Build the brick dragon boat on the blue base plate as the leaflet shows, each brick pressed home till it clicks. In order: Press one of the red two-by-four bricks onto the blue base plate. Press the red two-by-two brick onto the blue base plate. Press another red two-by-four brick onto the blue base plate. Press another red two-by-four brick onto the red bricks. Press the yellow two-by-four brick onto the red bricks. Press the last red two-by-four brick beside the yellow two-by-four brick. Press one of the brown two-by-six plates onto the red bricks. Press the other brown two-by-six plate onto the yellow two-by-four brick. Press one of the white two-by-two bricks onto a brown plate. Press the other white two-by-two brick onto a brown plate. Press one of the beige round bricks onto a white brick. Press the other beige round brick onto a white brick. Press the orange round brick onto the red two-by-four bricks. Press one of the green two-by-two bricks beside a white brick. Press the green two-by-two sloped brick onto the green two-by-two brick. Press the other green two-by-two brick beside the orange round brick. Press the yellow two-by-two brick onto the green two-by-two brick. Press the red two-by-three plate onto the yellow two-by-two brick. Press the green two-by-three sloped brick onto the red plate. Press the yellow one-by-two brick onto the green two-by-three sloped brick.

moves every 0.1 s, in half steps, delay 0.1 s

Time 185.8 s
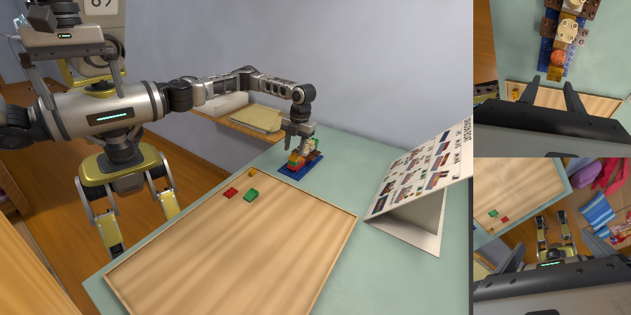C534 R428543356500600500417500444110e358503342 L552616430500600500575500434047e509567487

L423498458
L417514457
L417522455
L419524455499498502500
L419524455
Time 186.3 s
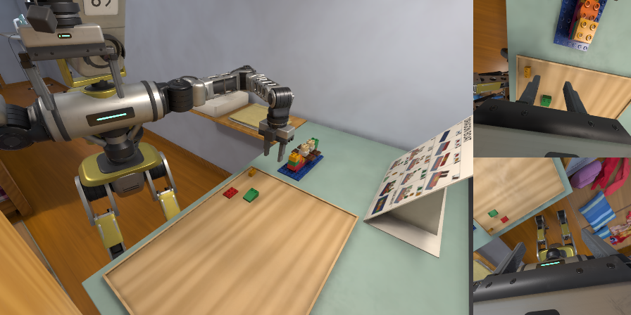C534 R428543356500600500417500444110e358503342 L531617418500600500575500434047e509566487

L417524455
L417524455
L419524455
L421524456500498500500
L430526462
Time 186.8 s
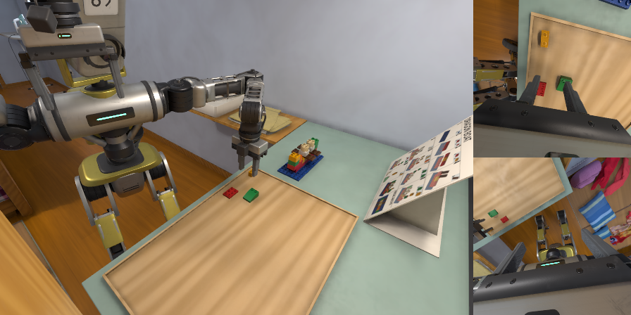C534 R428543356500600500417500444110e358503342 L508624406500600500576500435047e515568479

Re500498500 L445528469e524504453
L463528478
L479524487
L488518497
hold
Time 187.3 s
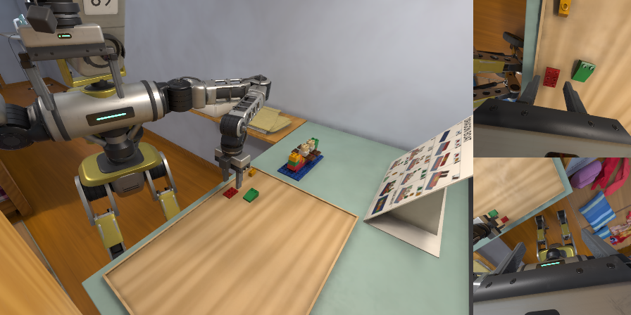C534 R428543356500600500417500444110e358502342 L497631399500600500576500436047e521570467

hold
hold
L502522501
L502542501
L500540500
L500528500
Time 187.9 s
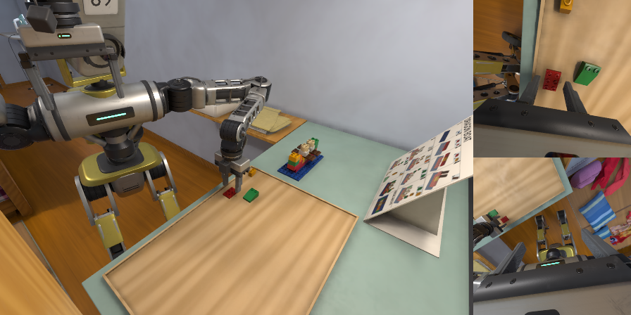C534 R428543356500600500417500444110e358502342 L497636400500600500576500435047e521571467

L500516500
hold
hold
L500500500500500500460
L500500500500500500460
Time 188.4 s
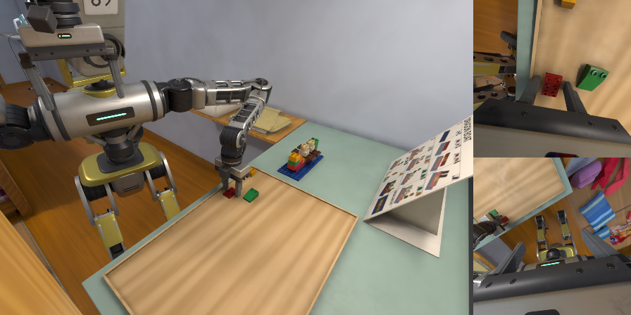C534 R428543356500600500417500444110e358502342 L497640399500600500576500436047e521572466

L500500500500500500465
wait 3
L500502500
hold
hold
L505480504
L512458508
L528444517
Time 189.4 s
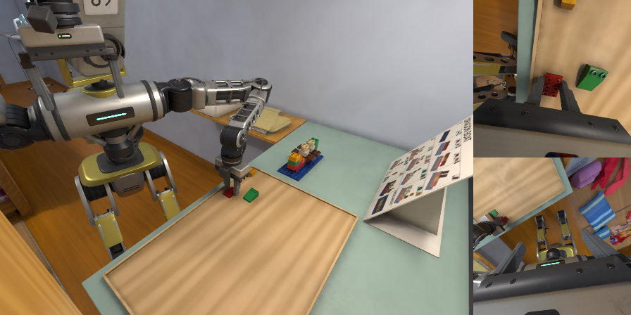C534 R428543356500600500417500444110e358502342 L497639400500600500576500435031e521572467

L551442526
L571448536
L583458545
L588464549
L590466548500502500500
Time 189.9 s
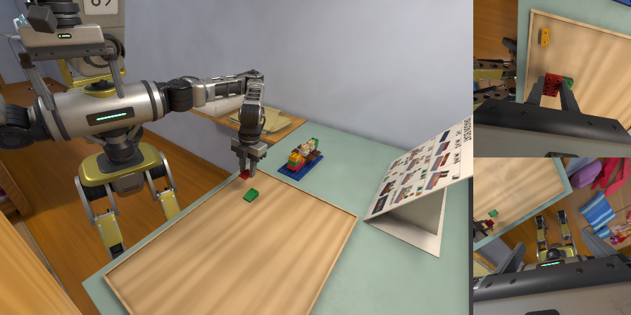C534 R428543356500600500417500444110e358502342 L512624408500600500576500435031e514568480

L590466548
L590466550
L590468550e492504512
L588470547e499504504
L581472543e503502497
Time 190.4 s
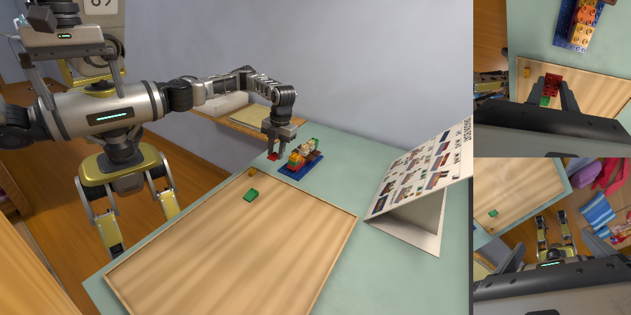C534 R428543356500600500417500444110e358503342 L537615422499600500576500435031e509567487

L570478538e506502493
L556488529501502498500
L540498520
L522508511
L508510502
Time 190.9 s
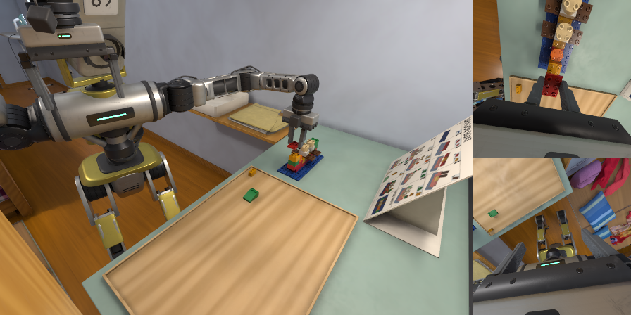C534 R428543356500600500417500444110e358503342 L555610431499600500575500434031e510567486

L500508500
hold
hold
hold
L500516500
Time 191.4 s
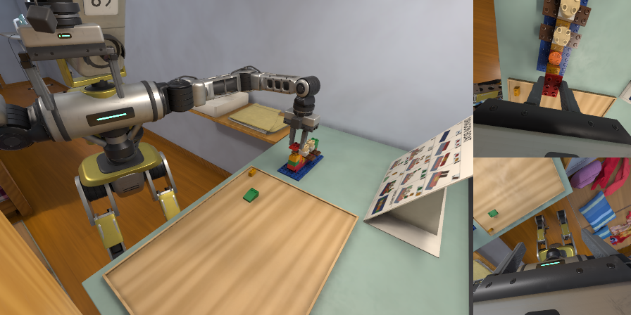C534 R428543356500600500417500444110e358502342 L556612431500600500575500434031e510567486

L500534500
L499538502
L500530500
L500520500
L500512500
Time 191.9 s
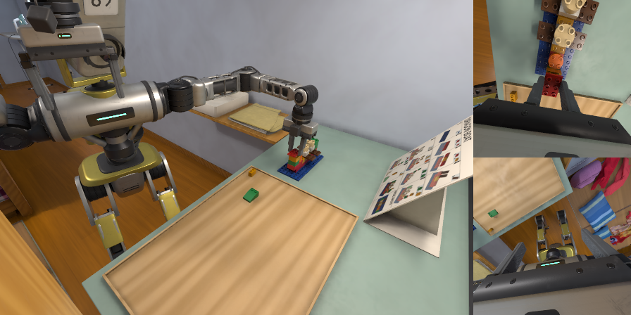C534 R428543356500600500417500444110e358502342 L556619432500600500575500434031e509567487

L500512500
L500516500
L500520500
L500522500
L500518500
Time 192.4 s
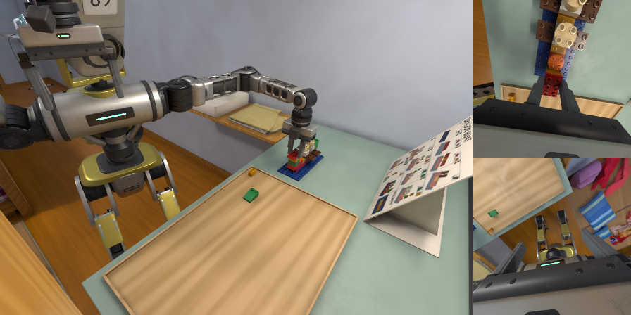C534 R427543356500600500417500444110e358502342 L556621432500600500575499434031e509567487

hold
hold
L500510500
L500500500502500501515
L500498500
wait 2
L498496499
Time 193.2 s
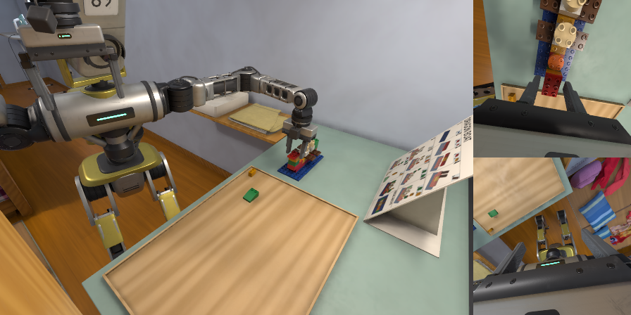C534 R428543356500600500417500444110e358503342 L556621432500600500575500434046e509567487

L493482494
L484466485
L464470466
L446486451
L432506440
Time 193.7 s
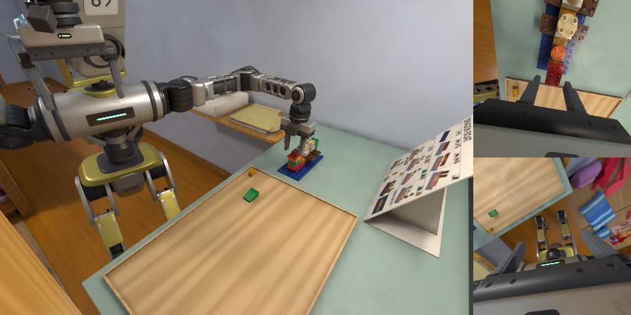C534 R428543356500600500417500444110e358502342 L551616428500600500575500434046e510567486

L426520434499502502500
L422526433
L422528433
L424530434
L426530434
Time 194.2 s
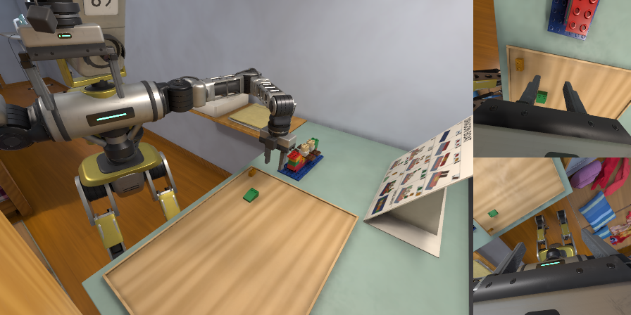C534 R428543356500600500417500444110e358502342 L531621410500600500575500434046e514568480

L434530443500502500500
L447532453e522504454
L465532469e516502467
L480528482e510502480
L490516491
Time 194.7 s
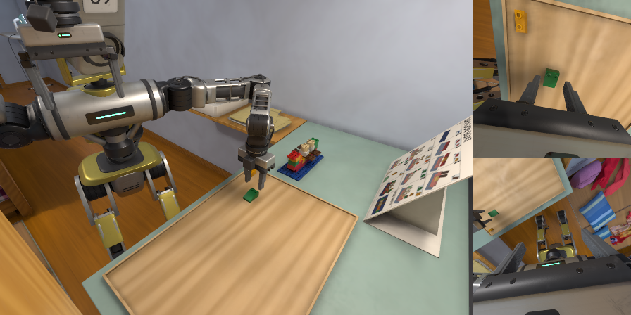C534 R428543356500600500417500444110e358502342 L515629396500600501574500433046e521570467

L497504497
hold
hold
hold
hold
L502516501
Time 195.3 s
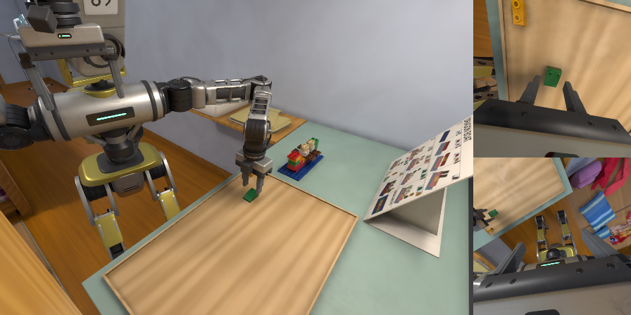C534 R428543356500600500417500444110e358502342 L514631395500600500574500433046e521570466

L502532501
L500534500
L501528498
L500516500
hold
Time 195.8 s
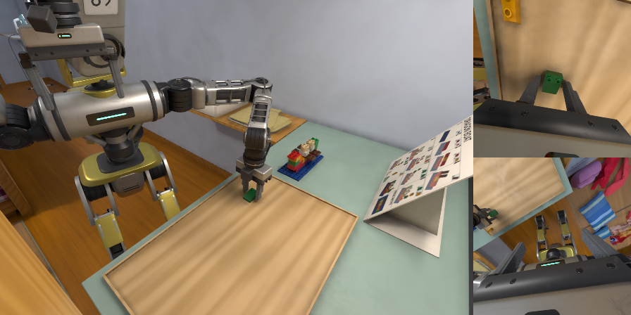C534 R428543356500600500417500444110e358502342 L514639395500600501574500433046e522571465

hold
L500500500500500500460
L500500500500500500460
L500500500500500500460
hold
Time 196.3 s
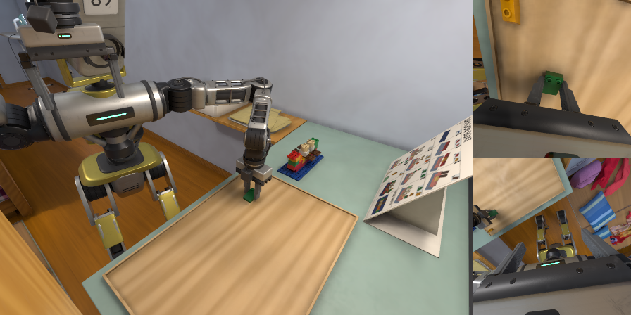C534 R428543356500600500417500444110e358502342 L514639395500600500574500433031e522571465

hold
hold
L500502500
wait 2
L504484501
L508462507
L518448518
L531442528
L547446539
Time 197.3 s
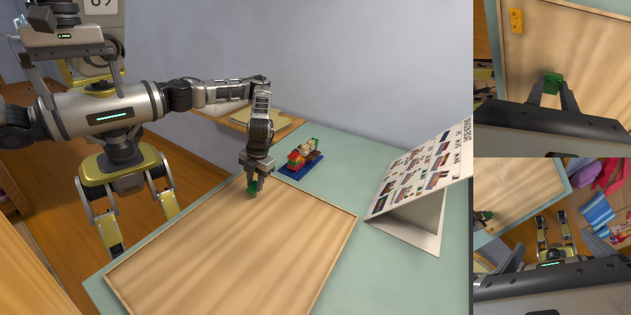C534 R428543356500600500417500444110e358502342 L517630397500600500574500433031e521570468

L556452550
L561456554
L565462557
L566464557500498500500
L565464557
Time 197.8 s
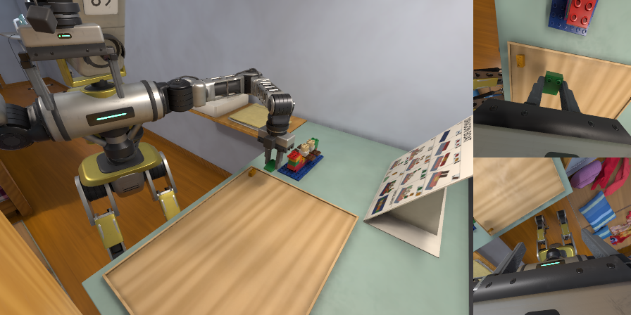C534 R428543356500600500417500444110e358502342 L533618412500600500574500433031e514567480

L565464557
L565464557
L558468551501498498500
L550476544
L540486535
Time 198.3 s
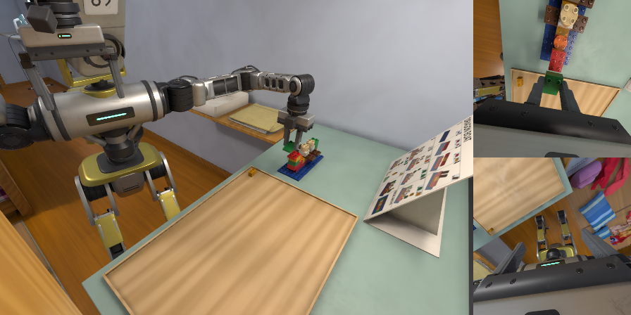C534 R428543356500600500417500444110e358502342 L550608427500600500575500434031e511567485

L530496526
L515506513
L505510504
L500508500
hold
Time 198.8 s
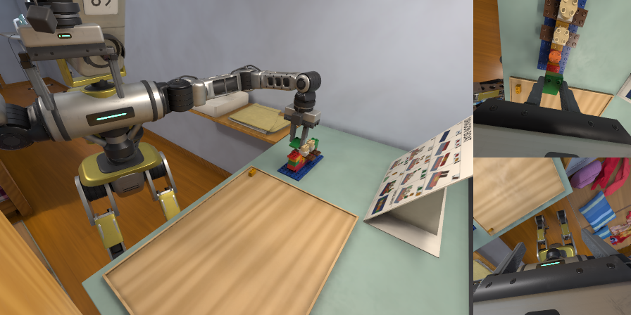C534 R428543356500600500417500444110e358502342 L556608431500600500575500434031e510566486

hold
hold
L500518500
L500534500
L500536500e499506504
L500530500e499506502
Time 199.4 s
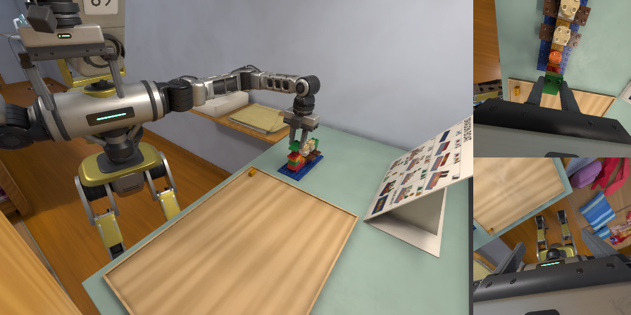C534 R428543356500600500417500444110e358502342 L556612431500600500575500434031e510566486

L500520500e501502502
L500512500e501500502
L500514500
L500516500
L500520500
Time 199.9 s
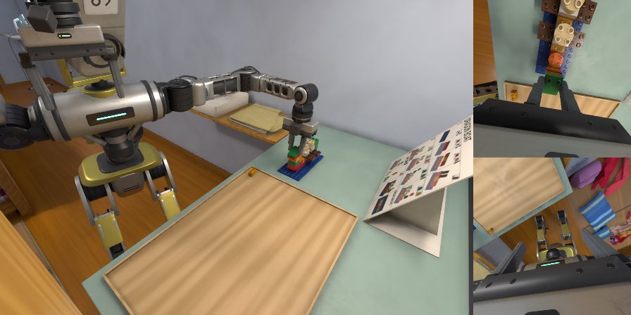C534 R428543356500600500417500444110e358502342 L556618431500600500575500434031e510567487

L500526500
L499526502
hold
hold
L500512500
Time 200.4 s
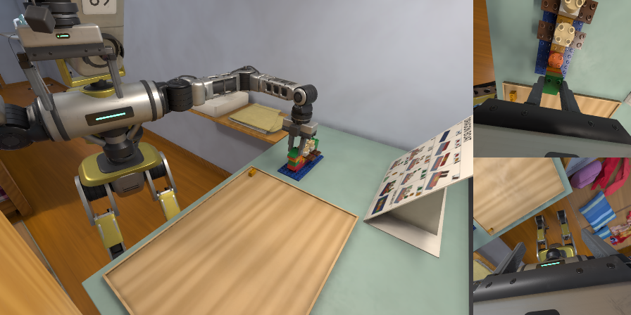C534 R427543356500600500417500444110e358502342 L556618431501600500575499434031e509567487

L500502500501500502516
L499500502
L500498500
hold
L500496500
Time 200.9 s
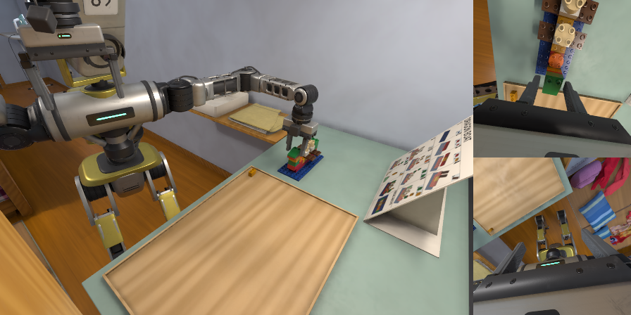C534 R428543356500600500417500444110e358502342 L556618431500600500575500434047e510567487

L500484500
L498468499
L487456496
L470456495500504500500
L450478493500520500500
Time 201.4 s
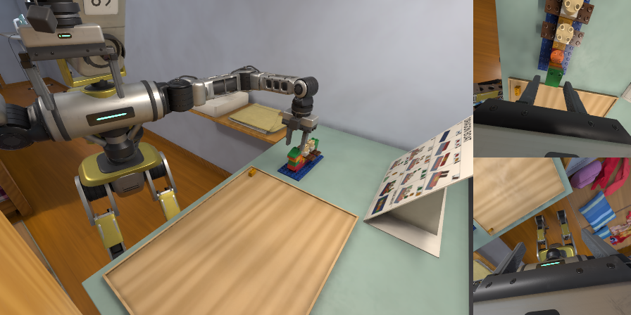C534 R428543356500600500417500444110e358502342 L553611431500600500575500434047e510567487

L434506491500538500500
L430528490499558502500
L430538490499572502500e481506522
L432540490499576502500e484506518
L434540489500576500500e484502518
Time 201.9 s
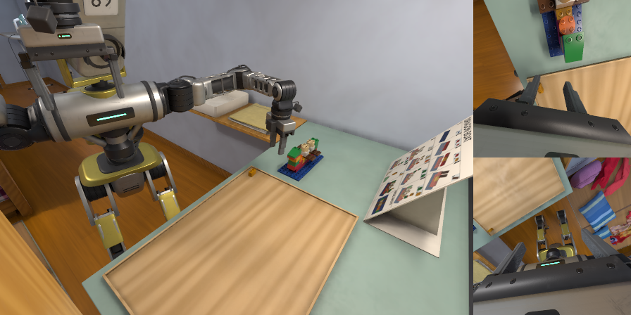C534 R428544356500600500417500444110e358503342 L535615428500600500535500406047e505567492

L436542489500576500500e488498513
L438544492499576502500e488498511
L446542492499576502500e494498505
L458540494499572502500e499502504
L472534496500556500500e500498500
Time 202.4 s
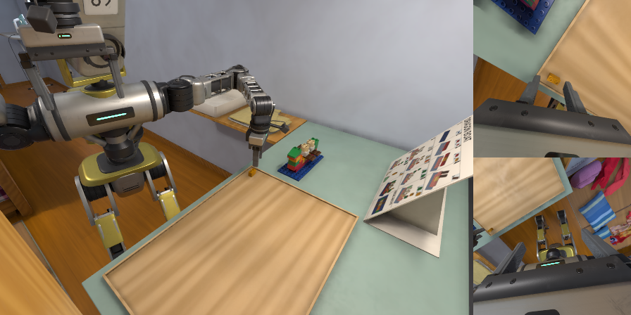C534 R428543356500600500417500444110e358502342 L519627426500600500463500407047e501567495

L484526497498536499500e500498500
L494514498500518500500
L500504500500506500500
L500500500
hold
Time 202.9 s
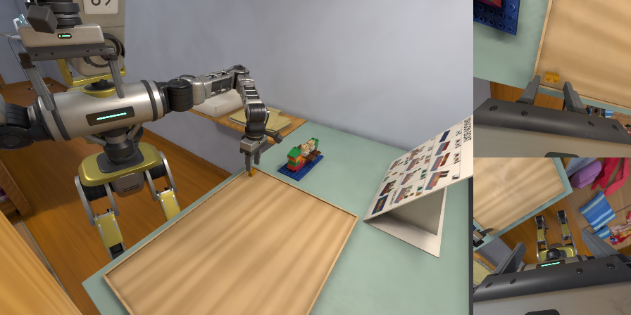C534 R428543356500600500417500444110e358502342 L516632425500600500441500419047e501567495

L500502500
L500516500
L499530502500498500500
L499532502
L499528502
L500516500
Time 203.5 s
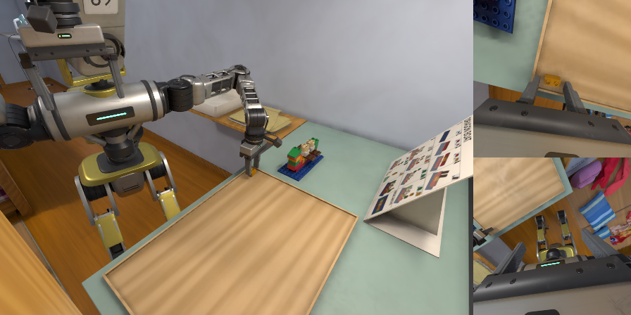C534 R428543356500600500417500444110e358502342 L516637426500600500442500418047e502567495

hold
hold
L500498500500500500460
L500500500500500500460
L500500500500500500460
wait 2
L500500500500500500462
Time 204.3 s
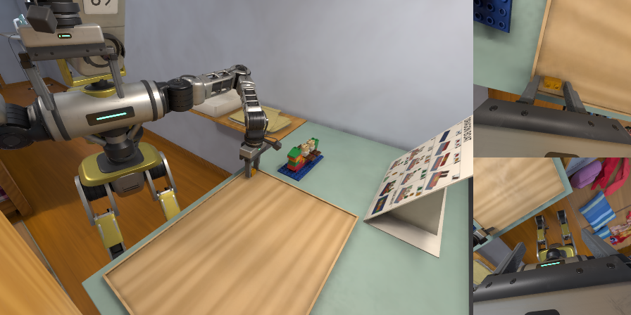C534 R428543356500600500417500444110e358502342 L516639426500600500442500418038e502566494

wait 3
L502502501
hold
hold
L502486499
L506468500
L516452503
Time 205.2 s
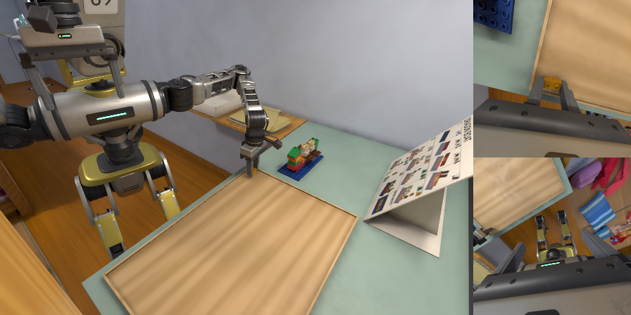C534 R428543356500600500417500444110e358502342 L516636425500600500442500418031e502566494

L527444506500496500500
L541442508500480500500
L553444510500462500500
L562448510500444500500e508506494
L564452511500430500500e514508488
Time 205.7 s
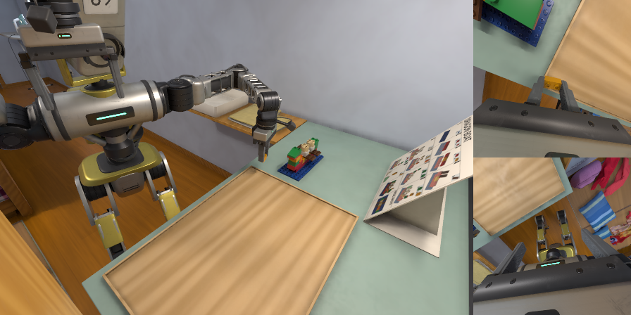C534 R428543356500600500417500444110e358502342 L527621428500600500461500408031e501567495

L566454511502424501500e515506484
L567454512502424501500
L567454514501424498500
L565456513501424498500
L559462511500424500500
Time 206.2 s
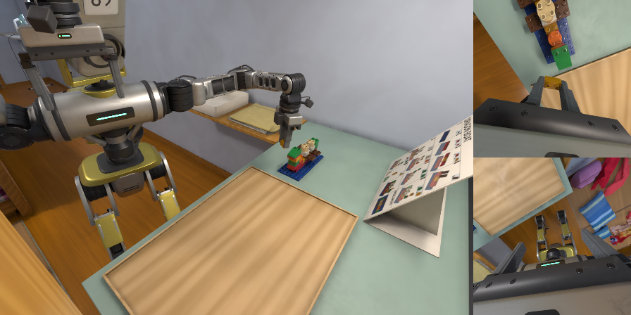C534 R428543356500600500417500444110e358502342 L545608431500600500532500405031e506567491

L552470509500428500500
L541480508502444499500
L532490505502464499500
L518502503500482500500
L506510502
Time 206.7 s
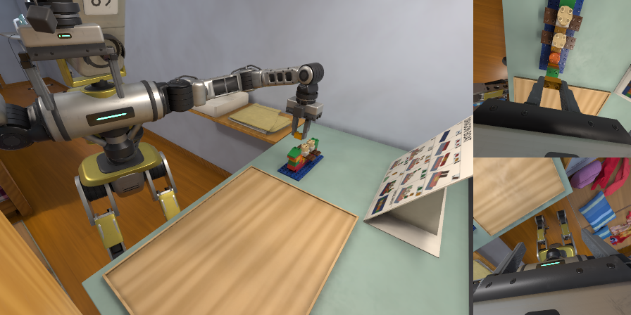C534 R428543356500600500417500444110e358502342 L557602433500600500575500434031e511567485

L500508500
hold
hold
hold
L500518500
L500536500
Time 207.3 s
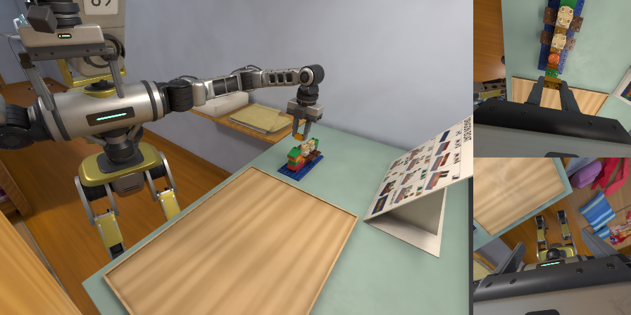C534 R428543356500600500417500444110e358502342 L557603433500600500575500434031e511567485

L499538502
L498530501
L498520499
L500512500
L500512500
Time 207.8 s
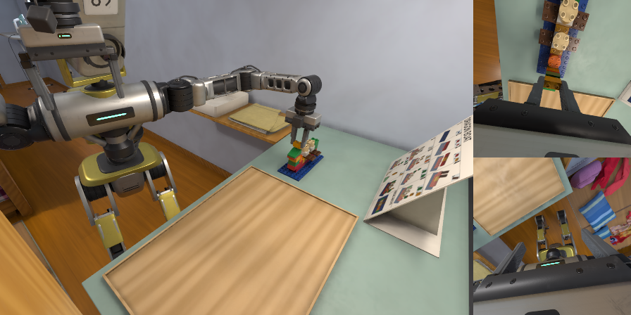C534 R428543356500600500417500444110e358502342 L557612433500600500575500434031e510567486

L500516500
L500516500
L500514500
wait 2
L500506500
L500500500500500500516
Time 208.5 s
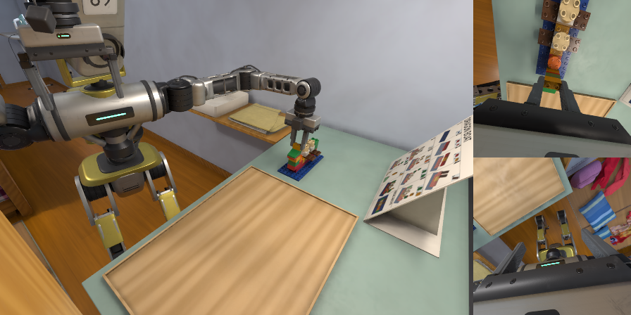C534 R427543356500600500417500444110e358502342 L557613433500600500575500434031e510567487

hold
hold
L500498500
L500496500
L499480502
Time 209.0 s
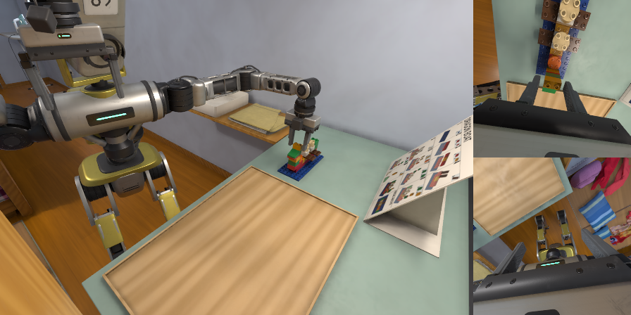C534 R428543356500600500417500444110e358502342 L557613433500600500575500434047e509567487

L494460505
L483448514
L467444526e486504519
L450452542e471508535
L437466552e450506548
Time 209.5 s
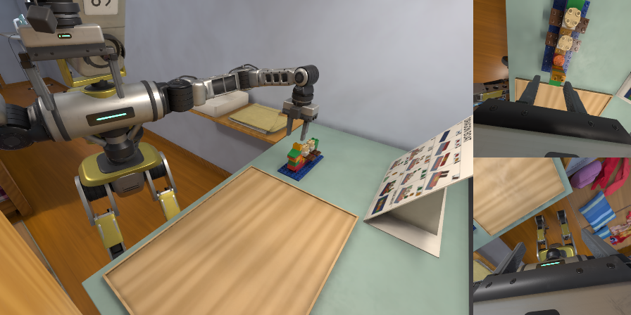C534 R428543356500600500417500444110e358502342 L553603436500600500575500434047e508567489

Re499498502 L430480559e435488556
L428488560e425472557
L436492554e423462550
L445494544e428462539
L459494534e443464525
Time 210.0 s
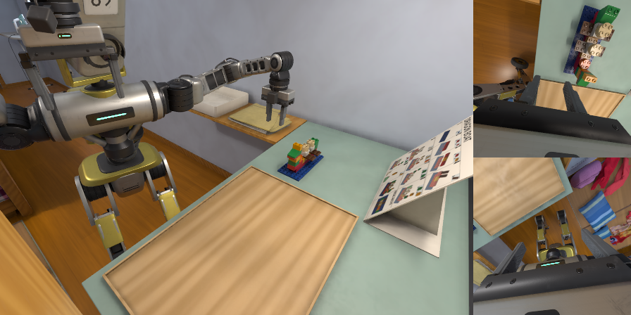C534 R428543356500600500417500444110e358502342 L535597452501600500575499434047e489563504

L472496525e456470516
L486498512e477484508
Le493492502
L500500500
hold
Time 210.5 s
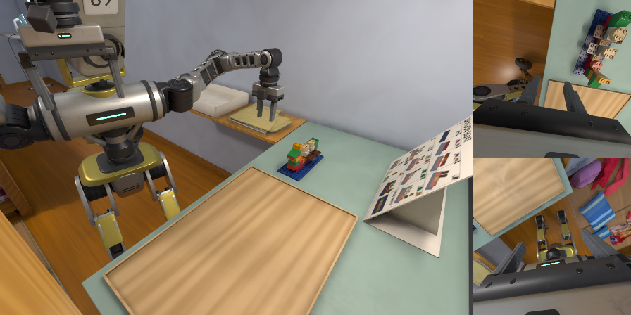C534 R428543356500600500417500444110e358502342 L529596457500600500575500434047e479556508

hold
hold
hold
hold
hold
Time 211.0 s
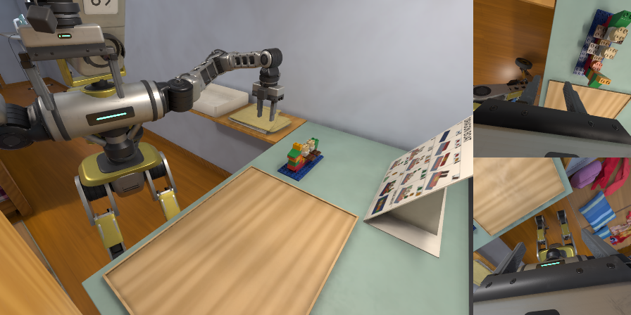C534 R428543356500600500417500444110e358502342 L529596457500600500575500434047e479556508

hold
hold
hold
hold
hold
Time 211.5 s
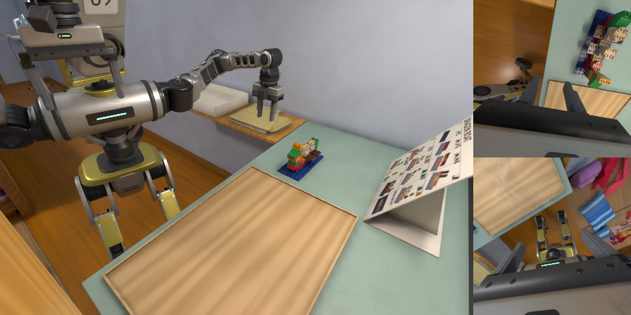C534 R428543356500600500417500444110e358502342 L529596457500600500575500434047e479556508

done
